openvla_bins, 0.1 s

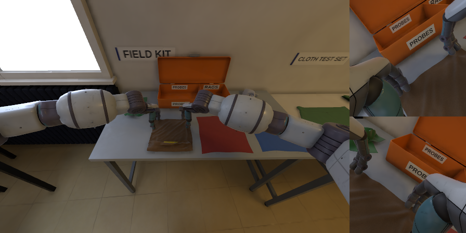R 70 29 789, -9 76 64, -16 -65 75, 59, tips 21 19 153, 30 98 155, 5 98 155. L -121 35 782, 8 77 64, -15 64 -75, 61, tips 21 -18 153, 30 -98 154, 6 -99 154. Base. Head 0 45. Camera 1446, 0 -71 -71

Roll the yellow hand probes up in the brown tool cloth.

128 130 132 134 131 127 138 128 128 128 128 128 128 128 128 128 129 129 132 133 127 131 137 128 128 128 128 128 128 128 128 128 128 128 128 128 128
